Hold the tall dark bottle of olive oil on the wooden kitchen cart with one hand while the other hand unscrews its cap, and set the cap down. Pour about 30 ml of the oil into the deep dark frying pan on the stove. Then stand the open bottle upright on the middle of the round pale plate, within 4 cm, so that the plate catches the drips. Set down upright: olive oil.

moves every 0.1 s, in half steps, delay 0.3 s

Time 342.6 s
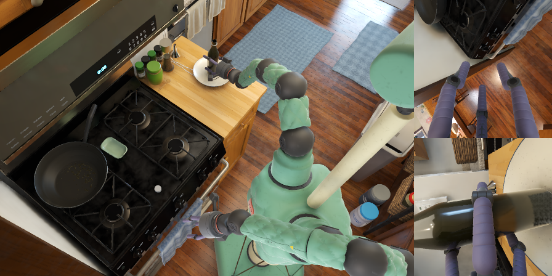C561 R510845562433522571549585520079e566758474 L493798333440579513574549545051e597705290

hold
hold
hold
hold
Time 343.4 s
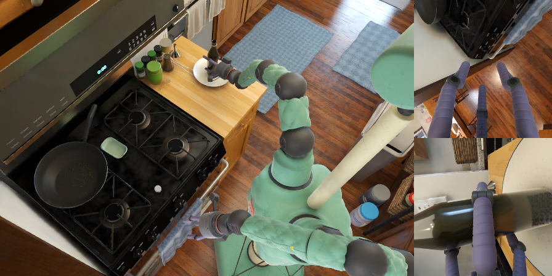C561 R510845562433522571550584521079e566758474 L493798332440579513574549545051e597705291

hold
hold
R503496497500500500500
hold
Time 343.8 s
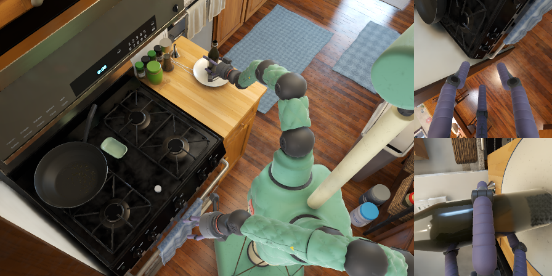C561 R510847562433522571550584520094e566759475 L493798333440579513574549545051e597705291

hold
R507494493
R515490484
R529482470
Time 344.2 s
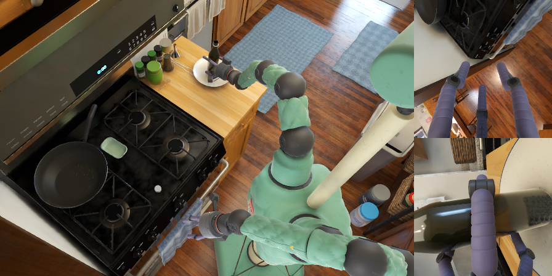C561 R510847562433522571550584520102e566759474 L493798333440579513574549545051e597705290

R546472453
R558466437
R567460431
R572454425497500497500
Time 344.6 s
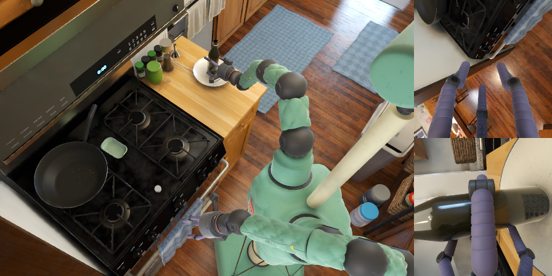C561 R513845559433523571550584520102e567756473 L493798333440579513574549545051e597705290

R575444423494500494500
R577432421490498490500
R577420418486498486500
R577416421483498483500
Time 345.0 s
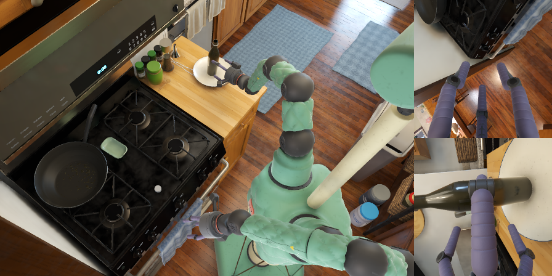C561 R524839548434524571551584519102e572745469 L493798333440579513574549545051e597705290

R568420427483500483500
R558432437484500488500
R545448454489500489500
R531464468
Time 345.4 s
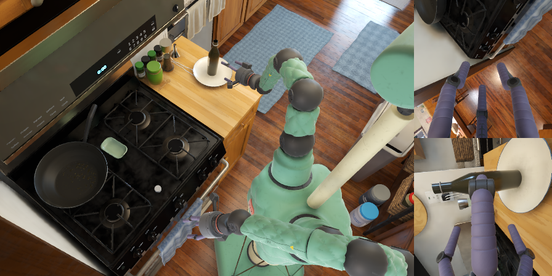C561 R535827536436535568557581513102e578725460 L493798332440579513574549545051e597705291

R518478484496500496500
hold
R504492496
hold
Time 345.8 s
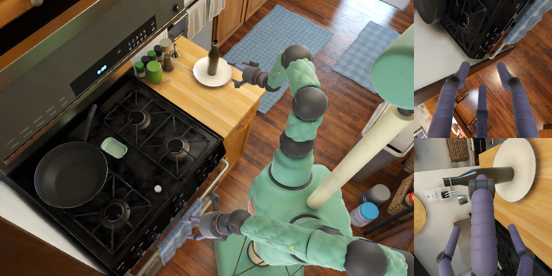C561 R541821530437541566561579509102e580716455 L493798332440579513574549545051e597705291

hold
hold
hold
hold
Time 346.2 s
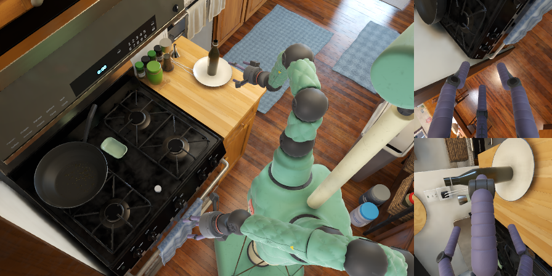C561 R541820529438542566561579508102e580715453 L493798333440579513574549545051e597705291

hold
hold
hold
hold
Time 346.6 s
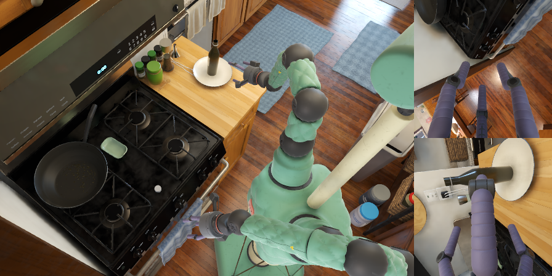C561 R541820529438542566561579508102e580715453 L493798333440579513574549545051e597705291

hold
hold
hold
hold
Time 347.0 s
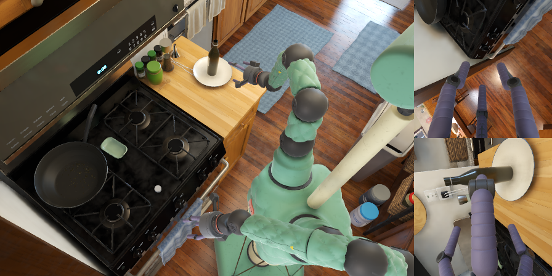C561 R541820529438542566561579508102e580715453 L493798333440579513574549545051e597705291

hold
hold
hold
hold
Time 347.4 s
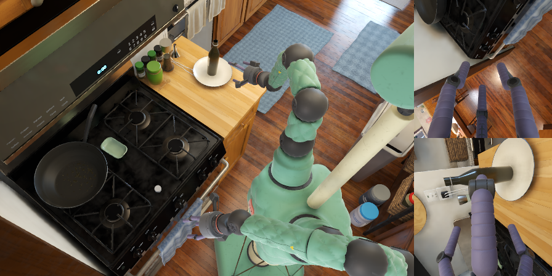C561 R541820529438542566561579508102e580715453 L493798333440579513574549545051e597705291

hold
hold
hold
hold
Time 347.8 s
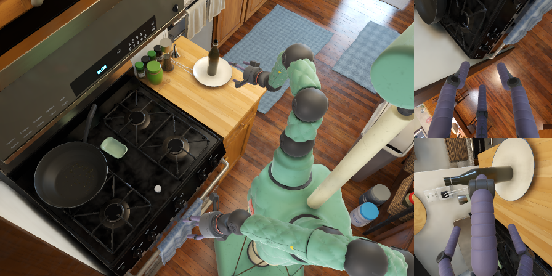C561 R541820529438542566561579508102e580715453 L493798333440579513574549545051e597705291

hold
hold
hold
hold
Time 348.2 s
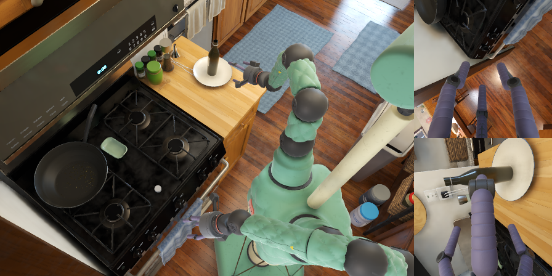C561 R541820529438542566561579508102e580715453 L493798333440579513574549545051e597705291

hold
hold
hold
hold
